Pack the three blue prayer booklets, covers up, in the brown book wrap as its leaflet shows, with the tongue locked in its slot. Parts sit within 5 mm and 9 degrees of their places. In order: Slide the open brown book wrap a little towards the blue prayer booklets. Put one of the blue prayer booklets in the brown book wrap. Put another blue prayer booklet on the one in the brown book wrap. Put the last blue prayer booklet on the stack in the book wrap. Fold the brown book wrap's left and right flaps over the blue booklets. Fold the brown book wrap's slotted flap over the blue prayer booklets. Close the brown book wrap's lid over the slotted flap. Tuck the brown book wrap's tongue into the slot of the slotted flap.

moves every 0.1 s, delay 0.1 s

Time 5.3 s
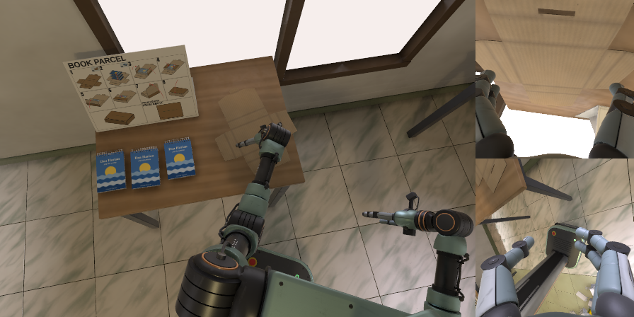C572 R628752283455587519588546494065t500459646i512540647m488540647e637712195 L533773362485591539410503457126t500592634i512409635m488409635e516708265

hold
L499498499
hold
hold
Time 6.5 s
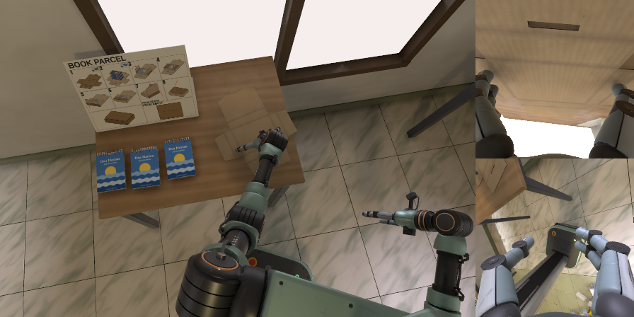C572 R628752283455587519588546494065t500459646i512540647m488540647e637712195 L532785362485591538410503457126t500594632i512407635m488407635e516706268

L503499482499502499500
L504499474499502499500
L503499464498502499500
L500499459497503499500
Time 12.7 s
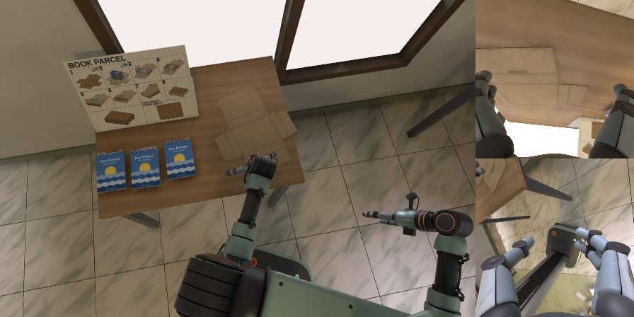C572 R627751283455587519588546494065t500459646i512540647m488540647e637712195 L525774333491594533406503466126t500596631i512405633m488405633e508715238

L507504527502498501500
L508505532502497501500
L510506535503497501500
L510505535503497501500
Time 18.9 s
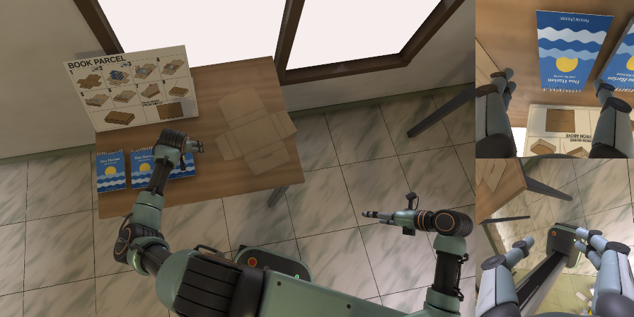C572 R627751283456588519588546494065t500459646i512540647m488540647e637712195 L461769344495597522402500478126t500574645i512426646m488426646e452697254

L549498510504496501500
L548498510504496501500
L548499509504496501500t500501498
L548500509504495500500i500499499m500499499
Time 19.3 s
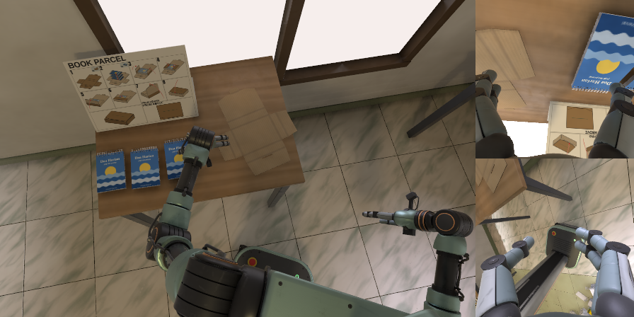C572 R627751283455588519588546494065t500459646i512540647m488540647e637712195 L482769349493596527404501472126t500593635i512410636m488410636e469706256

L548502510504495500500
L549504510504496501500
L549506509504496501500
L547507509504496501500
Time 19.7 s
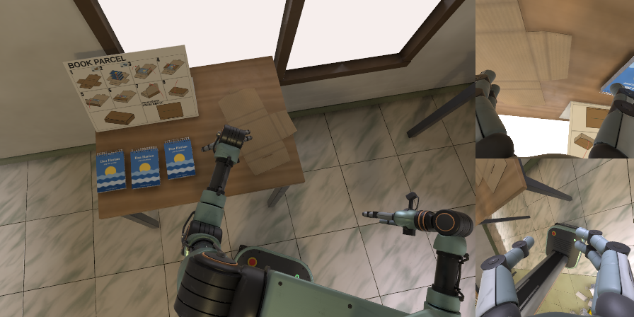C572 R627751283455588519588546494065t500459646i512540647m488540647e637712195 L504770354490594532406501466126t500592634i512409635m488409635e491711258

L546508509505496501500
L544509509504496500500
L536508507503497500500
L527506505503497500500
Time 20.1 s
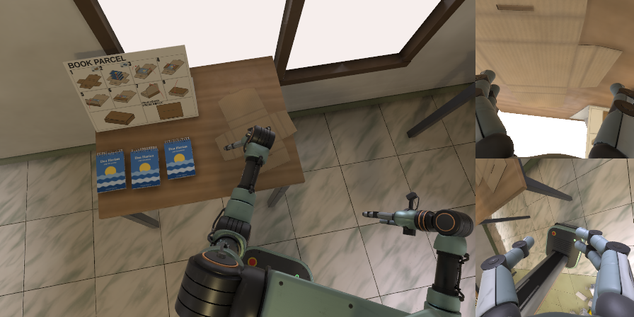C572 R627752283455587519588546494065t500459646i512540647m488540647e637712195 L524774359486592536409502460126t500592634i512409635m488409635e509710262

L514503502
hold
L499499499
hold
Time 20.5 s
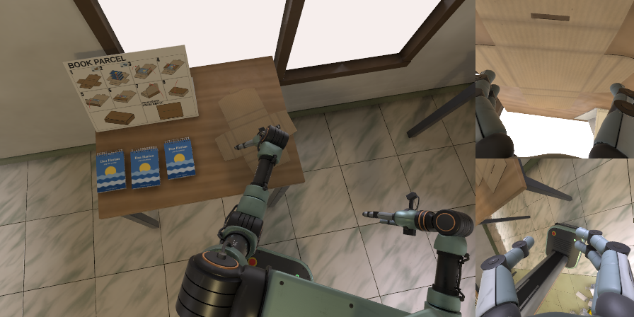C572 R628752283455587519588546494065t500459646i512540647m488540647e637712195 L531776361485591538410503457126t500592634i512409635m488409635e515708264

hold
hold
L498499499
L497499500
hold
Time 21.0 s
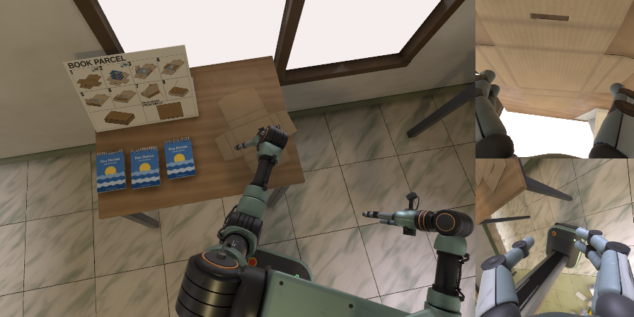C572 R628752283455587519588546494065t500459646i512540647m488540647e637712195 L531776361485591538410503457126t500592634i512409635m488409635e515708264

hold
hold
L500510499t500502499i500498499m500498499
L500520499
L500521499
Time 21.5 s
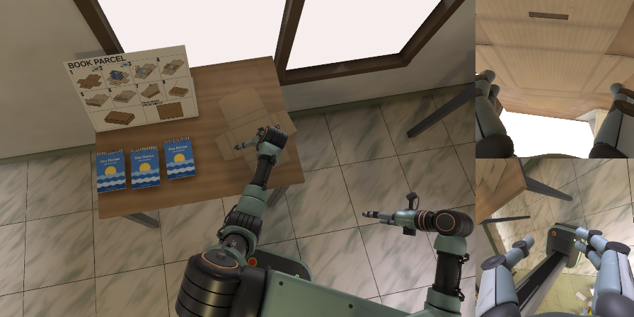C572 R628752283455587519588546494065t500459646i512540647m488540647e637712195 L531778361485591538410503457126t500593634i512408635m488408635e515708265

L500517500
L500514499
L500511498
L500506494500501500500
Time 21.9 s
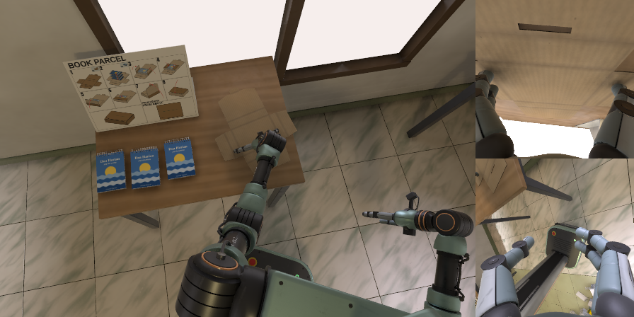C572 R627752283455587519588546494065t500459646i512540647m488540647e637712195 L531786361485591538410503457126t500595632i512407634m488407634e515707267

L500505488499501499500t500498501
L502505479498501499500i500501500
L504505471498502499500
L503504461498503498500t500496503m500501501
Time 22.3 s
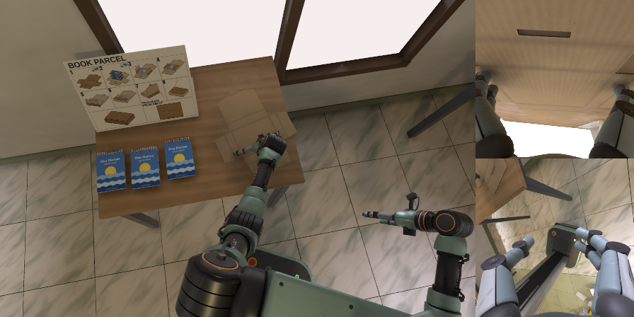C572 R628752283455587519588546494065t500459646i512540647m488540647e637712195 L532786358485591538409503459126t500596631i512405633m488407634e515708264

L500504454497503498500t500492506i500505504m500504503
L490504454496503499500t500487508i500509505m500508504
L481505460497502499500t500487508i500509506m500508504
L477506468497502498500t500492505i500508504m500504502
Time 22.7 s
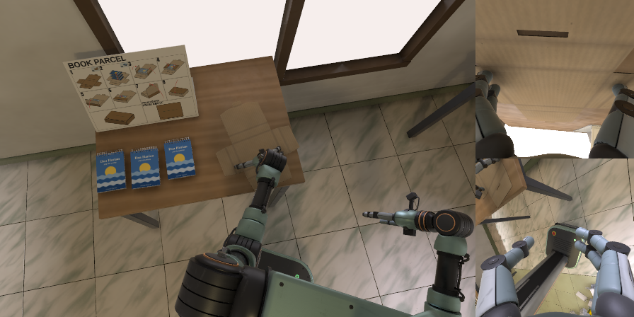C572 R628752283455587519588547494065t500459646i512540647m488540647e637712195 L532786342488593536407502463126t500593633i512407634m488410637e514713248

L478508477t500497502i500504502m500499499
L482508484498500497500t500500501i500502501m500497498
L489507489t500501500i500501501m500496498
L494504493t500499501i500503502m500498499
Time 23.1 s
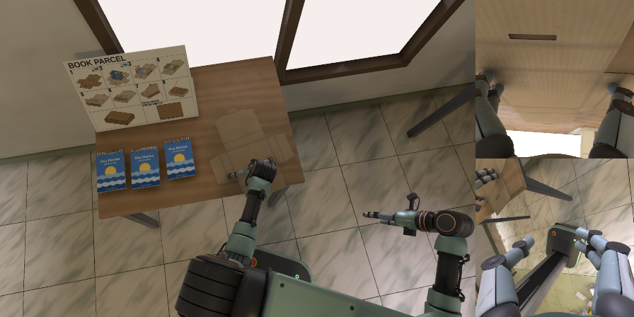C572 R628752283455587519588547494065t500459646i512540647m488540647e637712195 L524786333489594533406502465126t500589636i512408635m488413638e508715239

L496500494t500500501
L497491495t500501500i500502501
L498482497m500499500
L499477500t500504497i500498499m500496498
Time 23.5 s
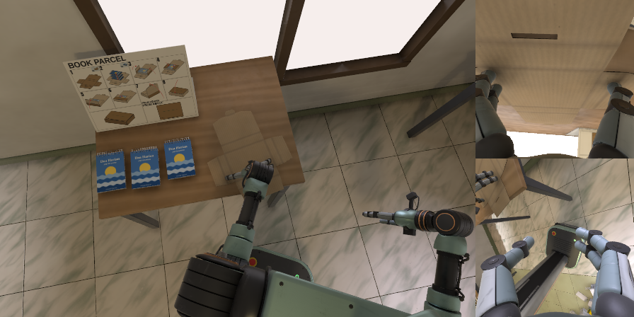C572 R628752283455587519588546494065t500459646i512540647m488540647e637712195 L523785331490594532406502465126t500590636i512410636m488411637e506715237

L500479499t500504496i500497498m500496497
L500487499
hold
hold
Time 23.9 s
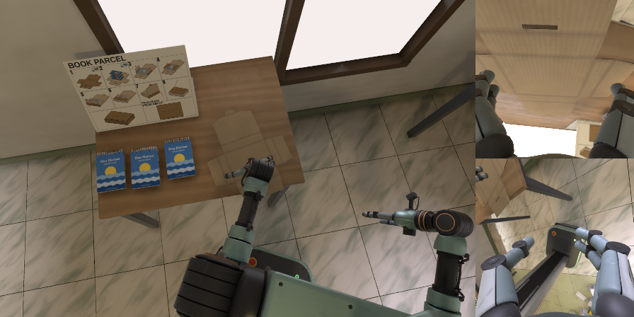C572 R627751283455587519588546494065t500459646i512540647m488540647e637712195 L523777331491594533406503465126t500593633i512408634m488408635e506715235

hold
L487495502499501500500t500493506i500509507m500509507
L473489504499502500500t500490508i500513509m500512509
L461487506498503500500t500489508i500513509m500512509
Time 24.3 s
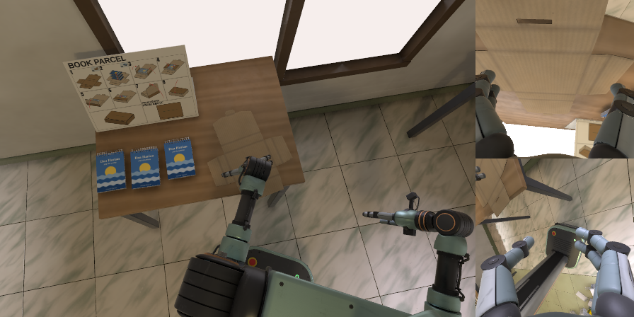C572 R628752283455587519588546494065t500459646i512540647m488540647e637712195 L519775332491594532406502466126t500591635i512411637m488411637e504715236

L453488508497503500500t500488508i500513508m500513508
L449491509497503500500t500488506i500512505m500514505
L448495509497503500500t500490504i500513503m500514503
L449497508497503499500t500491502i500505501m500505501
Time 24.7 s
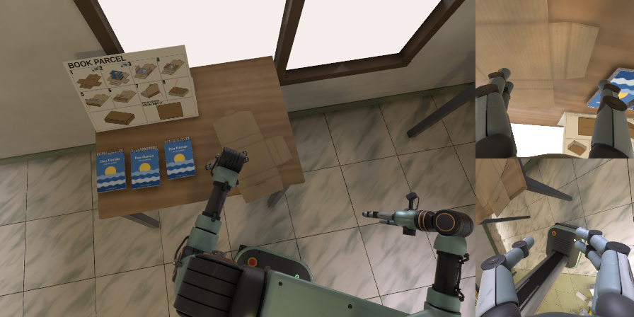C572 R627751283455587519588546494065t500459646i512540647m488540647e638712195 L499771335492595529404501470126t500576645i512427646m488428647e483713241

L450498508497503499500i500505500m500504500
L448499508497504500500t500496500
L450500508497504500500t500501501i500505501m500506501
L450500508497503500500t500489504i500512502m500513502
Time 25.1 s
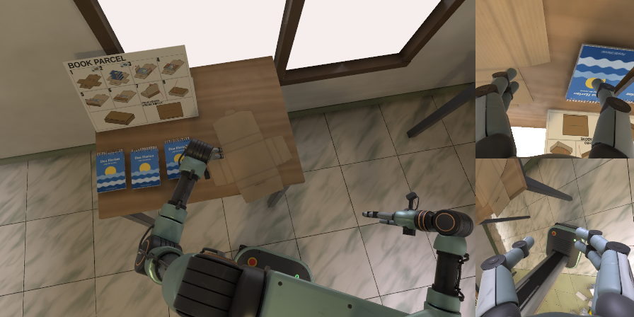C572 R627751283455587519588546494065t500459646i512540647m488540647e638712195 L476771338495597524403501476118t500569646i512434647m488434647e461704247

L453500508497503500500t500498500i500501500m500501500
L460500507t500488501i500507501m500506501
L471499505499502500500t500504497i500494498m500493498
L484499502t500504498
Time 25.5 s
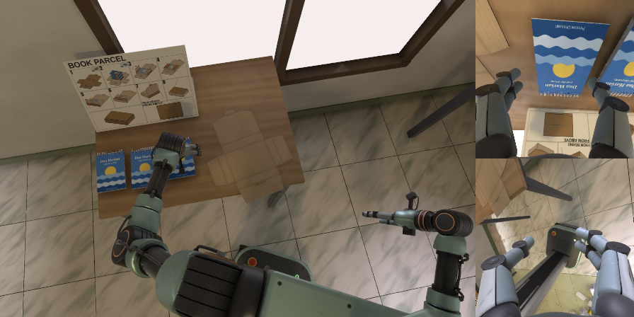C572 R627751283455587519588546494065t500459646i512540647m488540647e637712195 L457771341496598521402500479104t500561648i512441648m488440648e450696252

hold
L500498499
Li500498500
L500500499
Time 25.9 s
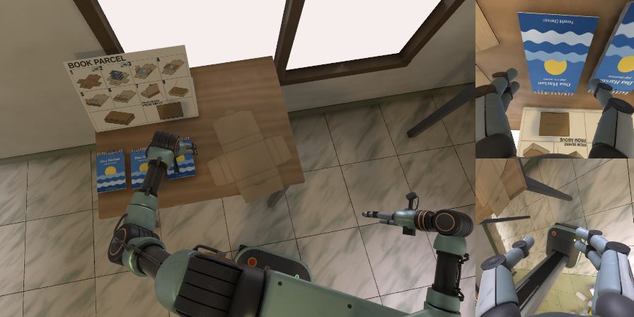C572 R627751283455587519588546494065t500459646i512540647m488540647e637712195 L454771342496598521402500480115t500567646i512435646m488435646e448694253

L501508498
L501515497
L501518498
L501516499
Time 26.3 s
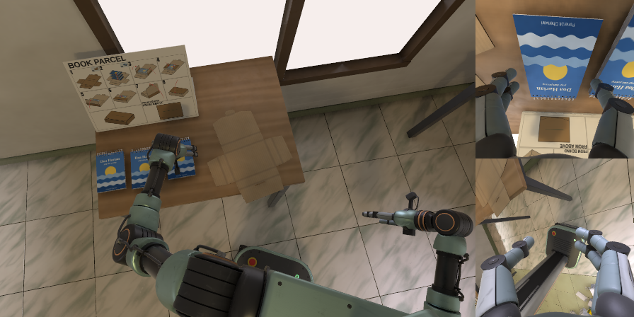C572 R627751283455588519588546494065t500459646i512540647m488540647e637712195 L454776341496598520402500480116t500567646i512434647m488434646e450696253

L500511499
L500507499
L500503499
hold
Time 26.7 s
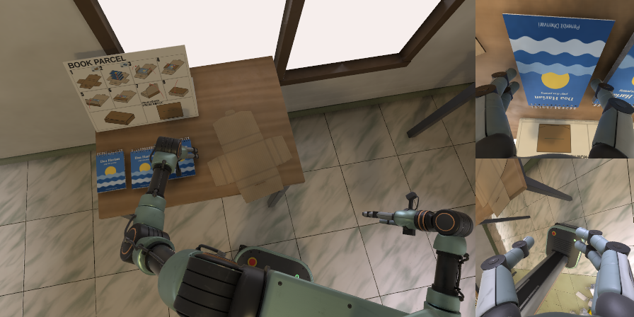C572 R627751283455587519588546494065t500459646i512540647m488540647e637712195 L454781341496598521402500480116t500567646i512434647m488434646e454698254

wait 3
L501499498
hold
hold
L501498499
hold
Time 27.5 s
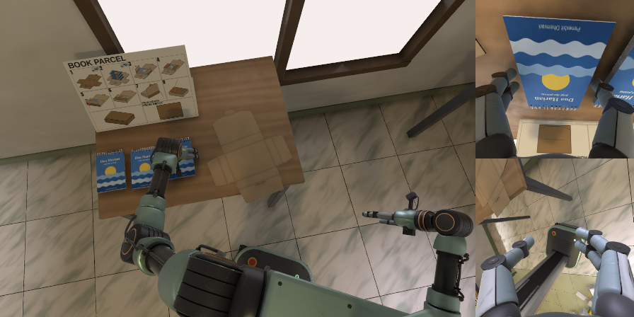C572 R627751283455587519588546494065t500459646i512540647m488540647e637712195 L455781341496598521402500480116t500567646i512434647m488434646e454698254

hold
L499499500500499501500t500491500i500509500m500509500
L499500500t500487500i500512500m500513500
L500500500i500512500m500511500
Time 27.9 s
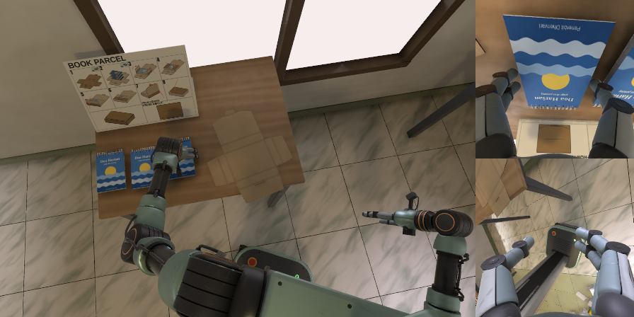C572 R627751283455588519588546494065t500459646i512540647m488540647e637712195 L454781341495598520402499479107t500562646i512438647m488439646e454698254

L500499500t500500501i500499501m500500501
Lt500495502i500501502m500503502
L500498499t500490502i500505502m500507502
Li500507501
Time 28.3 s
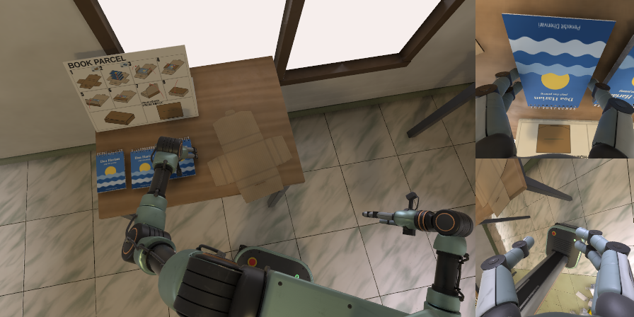C572 R627751283455587519588546494065t500459646i512540647m488540647e637712195 L454781341495598520402499479103t500561646i512440647m488441647e455698254

L500499499t500489501i500509501m500510501
hold
L500495499t500489501
L500491499
L500488499
L502486499500499500500
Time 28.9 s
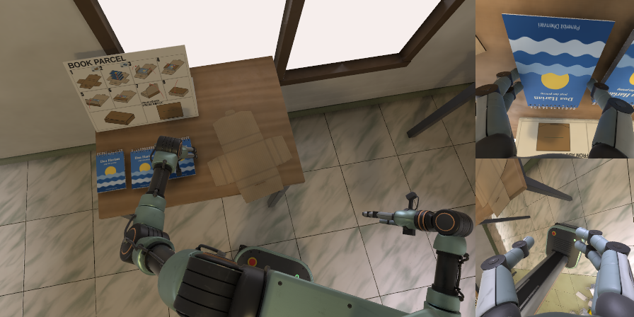C572 R627751283455587519588546494065t500459646i512540647m488540647e637712195 L454779341495598520402499479102t500560646i512441648m488441647e453698254

L512484500500492500500
L522484500500485500500
L527488499500482500500
L527492499500481500500
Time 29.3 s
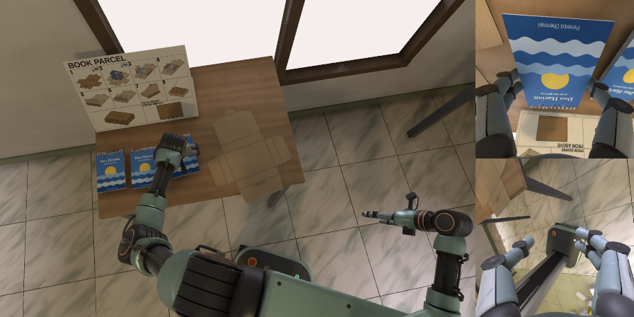C572 R627751283456588519588546494065t500459646i512540647m488540647e637712195 L459774342493598519405499468102t500560646i512441648m488441647e454698253

L527494500500481500500
L526496500500481500500
L527497500500481500500
L527498499500481500500
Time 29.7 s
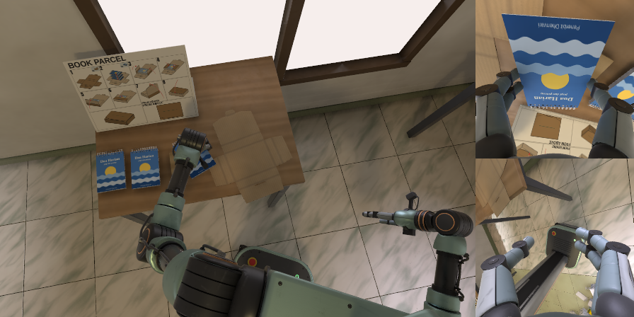C572 R627751283455588519588546494065t500459646i512540647m488540647e637712195 L471771342487598516419499441102t500560646i512441648m488441647e463704255

L527499499500481500500
L526500500500482500500
L526500500501481500500
L527500499501481500500
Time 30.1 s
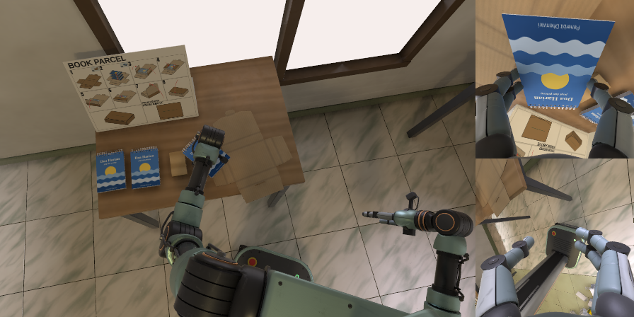C572 R627751283455588519588546494065t500459646i512540647m488540647e637712195 L482771342483598512439499421102t500560646i512441648m488441647e476708257

L526501499500482500500
L527502500500481500500
L527502500500481500500
L527501499500481500500
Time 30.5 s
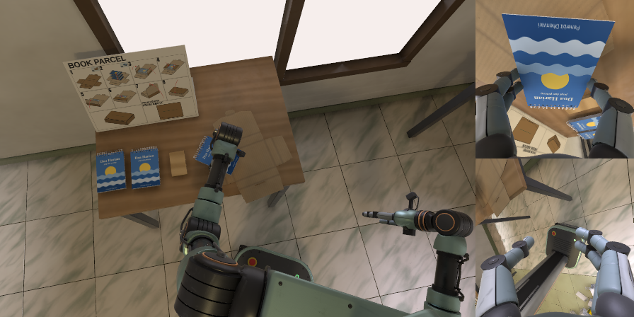C572 R627751283455587519588546494065t500459646i512540647m488540647e637712195 L494772342480598507464500407102t500560646i512441648m488441647e488710261

L526501499500481500500
L526502500500481500500
L525503500500481500500
L526503500501481500500
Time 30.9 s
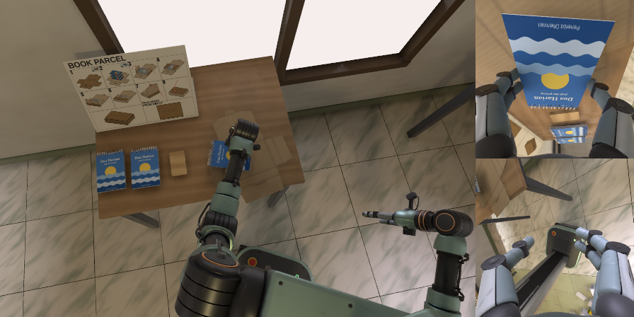C572 R627752283455587519588546494065t500459646i512540647m488540647e637712195 L506774343479598501493499400102t500560646i512441648m488441647e499709265

L526502499501482500500
L526502499500482500500
L526502500500481500500
L524502500500482500500
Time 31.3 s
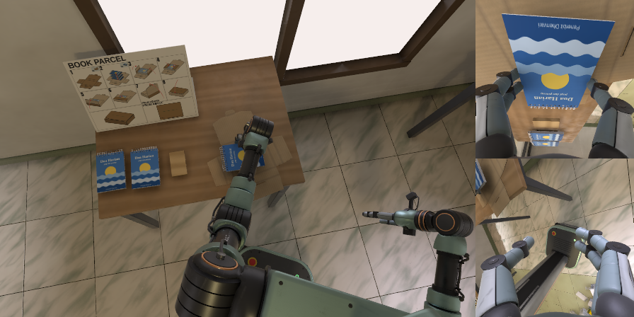C572 R627752283455587519588546494065t500459646i512540647m488540647e637712195 L517775343479598495522500402102t500560646i512441648m488441647e509707270

L514501499500489499500
L504499499
hold
hold
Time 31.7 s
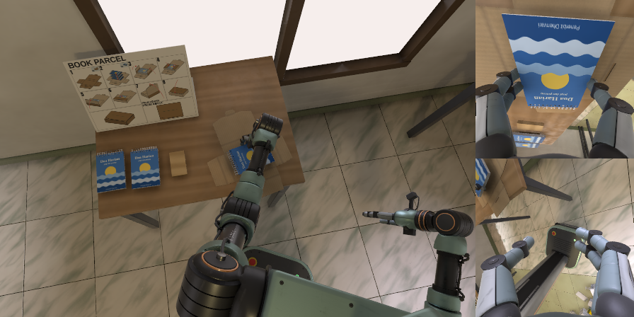C572 R628752283455587519588546494065t500459646i512540647m488540647e637712195 L524776343481598491539500408102t500560646i512441648m488441647e513704273

hold
hold
L499499500
hold
hold
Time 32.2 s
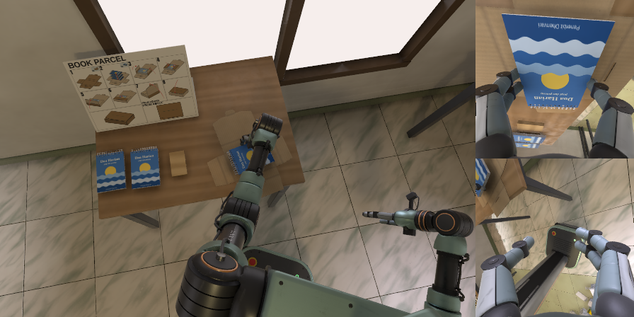C572 R628752283455587519588546494065t500459646i512540647m488540647e637712195 L524776343481598491538499408102t500560646i512441648m488441647e513704273

hold
L500504499
L500510498
L500511498
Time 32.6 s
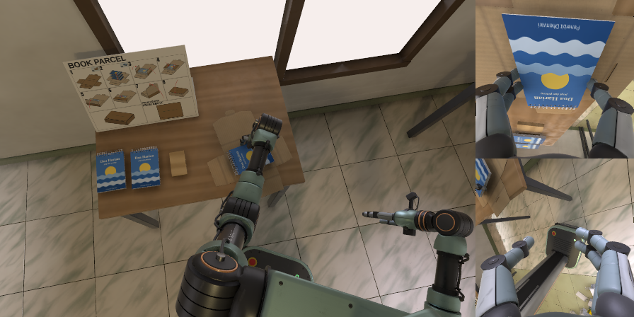C572 R627752283455587519588546494065t500459646i512540647m488540647e637712195 L524778343481598491538499408102t500560646i512441648m488441647e513704273

L500510498
L500507499
L499504499
hold
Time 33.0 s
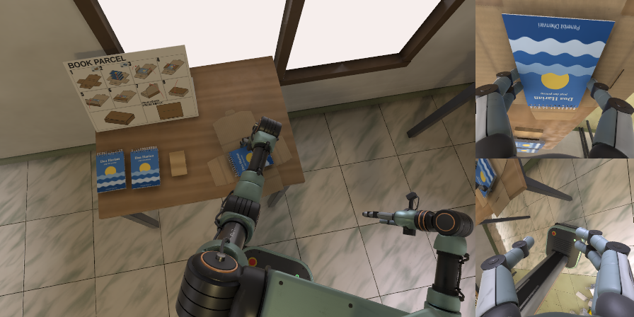C572 R627752283455587519588546494065t500459646i512540647m488540647e637712195 L524782343481598492538500408102t500560646i512441648m488441647e513704274

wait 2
L499500499t500492501i500506501m500507501
L499498499t500497500i500502500m500502500
L499490499t500501500i500499500m500499500
L497482499500501500500t500502500i500498500m500498500
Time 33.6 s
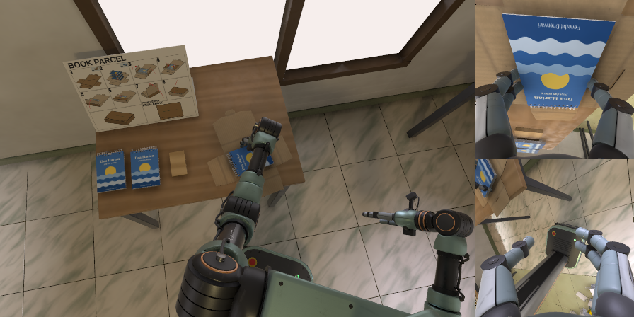C572 R628752283455587519588546494065t500459646i512540647m488540647e637712195 L524782343481598492538500408102t500560646i512441647m488441647e513704274

L485480497500507501500t500503500i500497500m500497500
L471482496500514501500t500504500i500496500m500496500
L465487495500517501500t500504500i500496500m500495500
L464491495500518501500t500503500
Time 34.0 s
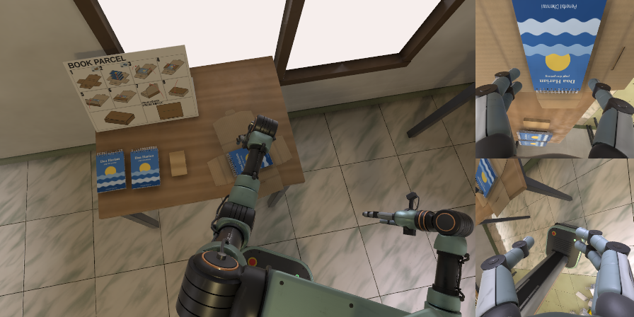C572 R628752283455587519588546494065t500459646i512540647m488540647e638712195 L518775342479598494528500404109t500564646i512438647m488438647e508707269

L463494495500518501500i500498500
L464495496501518501500
L465495495501518501500
L465496495500518501500
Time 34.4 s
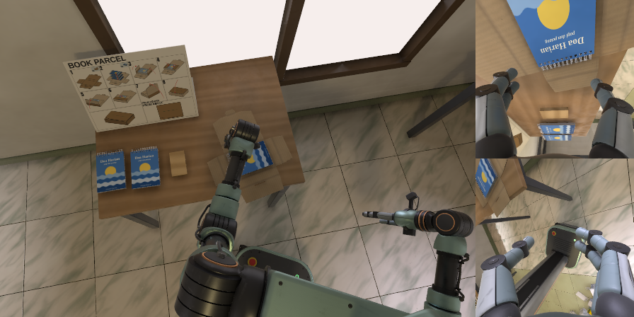C572 R627752283455587519588546494065t500459646i512540647m488540647e637712195 L502772340477597501500502400116t500567646i512435647m488434647e496710262

L464497495500518501500
L463497495501518501500
L464498495501518501500
L464499496501518501500
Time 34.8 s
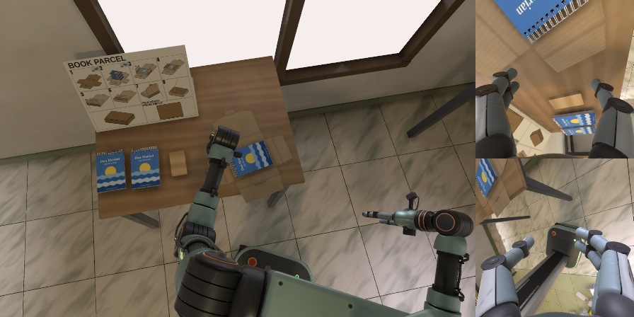C572 R627752283455587519588546494065t500459646i512540647m488540647e637712195 L486770338477597508473502404116t500567646i512434647m488434647e481710256

L465499495500517501500
L465499495500517501500
L465499496501517501500
L464499496501518501500
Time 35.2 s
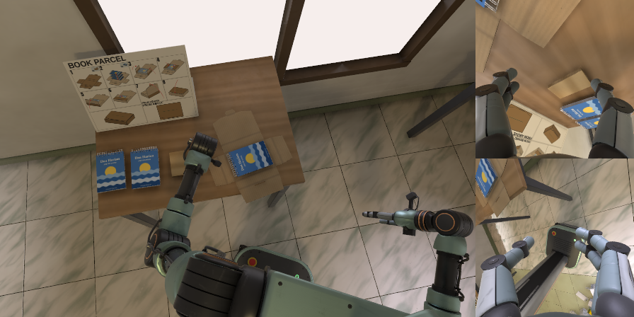C572 R627751283455587519588546494065t500459646i512540647m488540647e637712195 L470770336479597515448502415116t500567646i512434647m488434647e464705251

L464500495501518501500
L465500494501518501500
L465500495501518501500
L465500496501517501500
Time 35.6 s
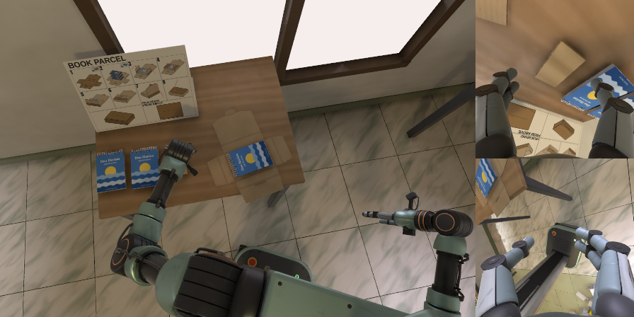C572 R627751283455587519588546494065t500459646i512540647m488540647e637712195 L454771334482596522426501433116t500567646i512434647m488434647e448695246

L464500495500517501500
L464500495500518501500
L464500495501518501500
L464500495501518501500
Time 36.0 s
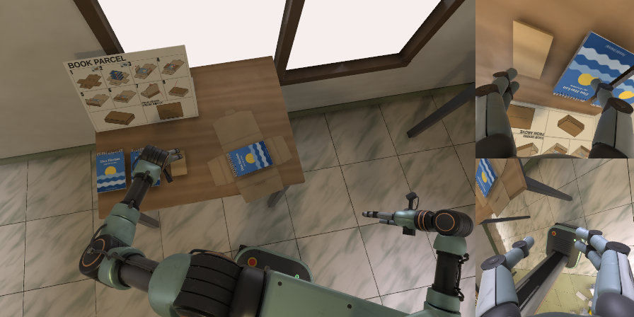C572 R627751283455587519588546494065t500459646i512540647m488540647e637712195 L439771333487596526411500455116t500567646i512434647m488434647e437683245

L465500495501518501500
L468500495501516501500
L480499497500510501500
hold
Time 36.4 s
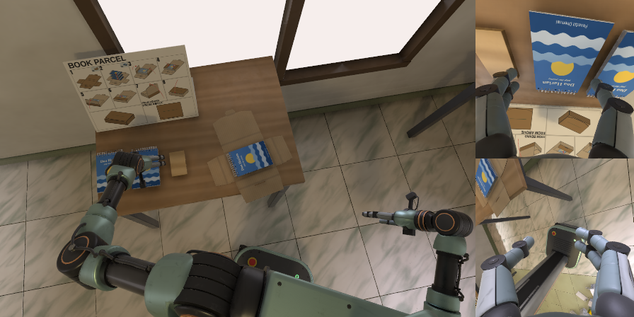C572 R627751283455587519588546494065t500459646i512540647m488540647e637712195 L424772331494595530402500480116t500567646i512434647m488434647e431674245

hold
L501498499500500500500
hold
hold
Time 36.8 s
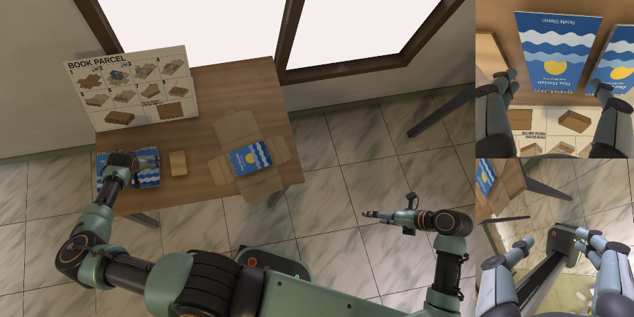C572 R627752283455588519588546494065t500459646i512540647m488540647e637712195 L422772331495595530401500483116t500567646i512434647m488434647e430674246

hold
hold
L501499498
hold
L501498499
